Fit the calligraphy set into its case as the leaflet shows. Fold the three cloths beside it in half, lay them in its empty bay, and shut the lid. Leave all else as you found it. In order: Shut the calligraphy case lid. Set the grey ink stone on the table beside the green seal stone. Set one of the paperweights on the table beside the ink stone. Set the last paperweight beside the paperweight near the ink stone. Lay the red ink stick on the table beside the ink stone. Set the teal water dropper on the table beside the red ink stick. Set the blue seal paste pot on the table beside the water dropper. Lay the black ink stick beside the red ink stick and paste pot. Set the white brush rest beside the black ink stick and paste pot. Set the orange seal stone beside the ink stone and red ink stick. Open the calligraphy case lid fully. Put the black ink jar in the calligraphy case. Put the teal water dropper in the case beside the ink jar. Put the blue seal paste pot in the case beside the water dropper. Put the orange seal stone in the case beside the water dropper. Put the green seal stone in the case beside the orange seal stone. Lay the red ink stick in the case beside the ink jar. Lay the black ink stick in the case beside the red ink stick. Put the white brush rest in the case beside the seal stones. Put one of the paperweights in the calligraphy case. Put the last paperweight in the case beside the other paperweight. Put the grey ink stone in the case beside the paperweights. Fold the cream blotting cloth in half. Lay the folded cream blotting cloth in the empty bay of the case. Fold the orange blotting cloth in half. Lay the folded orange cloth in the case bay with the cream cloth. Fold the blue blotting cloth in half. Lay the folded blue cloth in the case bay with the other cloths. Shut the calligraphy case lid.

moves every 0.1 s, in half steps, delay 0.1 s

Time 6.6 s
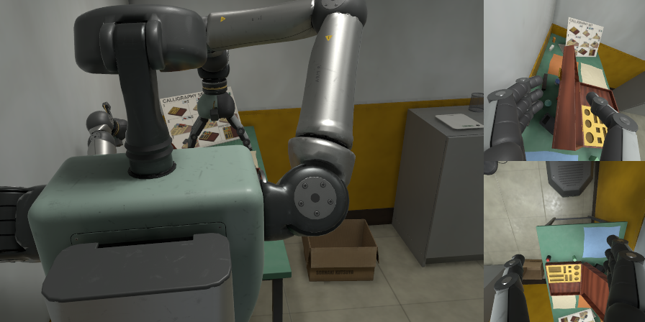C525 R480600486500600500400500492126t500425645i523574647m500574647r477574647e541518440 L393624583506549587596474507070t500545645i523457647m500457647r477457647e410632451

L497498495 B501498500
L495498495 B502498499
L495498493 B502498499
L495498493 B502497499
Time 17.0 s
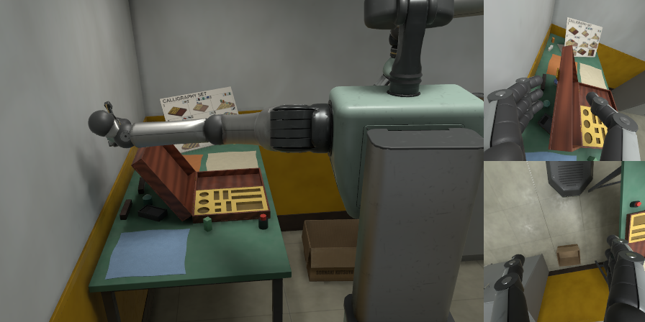C525 R620600564500600500400500509126t500425645i523574647m500574647r477574647e673518509 L395624583507548587596474507070t500545645i523457647m500457647r477457647e478608540

L488496488 B504494499
L488498488 B504495499
L488498488500498500500 B503495499
L490496488 B503495499
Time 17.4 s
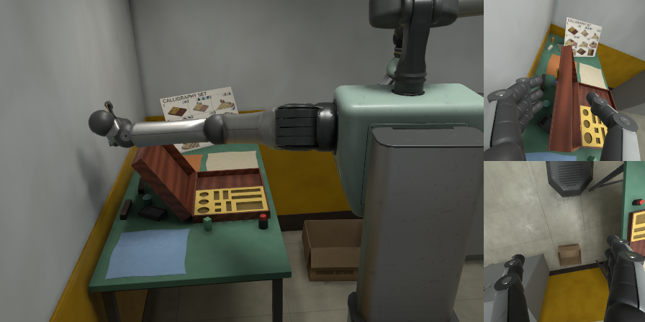C525 R624600566500600500400500510126t500425645i523574647m500574647r477574647e676518510 L395624583507548587596474507070t500545645i523457647m500457647r477457647e478608540

L492496489 B503495499
L495496491 B503496499
L493498491 B503497499
L493498491 B503497499
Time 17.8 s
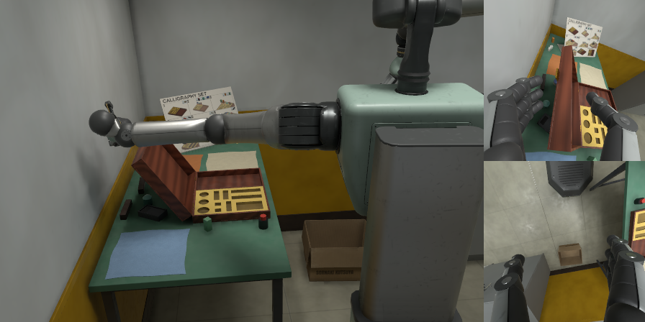C525 R626600566500600500401500510126t500425645i523574647m500574647r477574647e678518511 L396624583507548587596474507070t500545645i523457647m500457647r477457647e479608540

L493498493 B502497500
L495498493 B502497500
L497496491 B501498500
L499496494 B501498499
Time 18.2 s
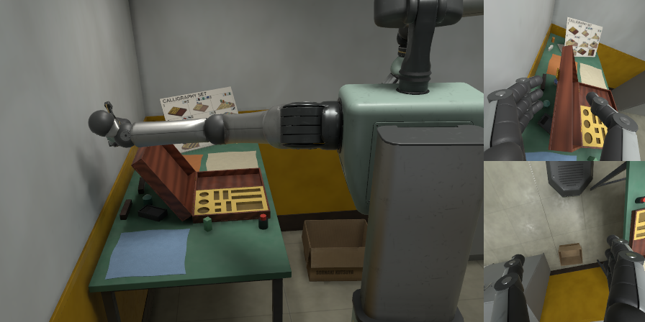C525 R627600567500600500401500510126t500425645i523574647m500574647r477574647e680518512 L395624583507548587596474507070t500545645i523457647m500457647r477457647e479607539

L499496496
L499496496 B501499500
hold
L501498496 B501499500
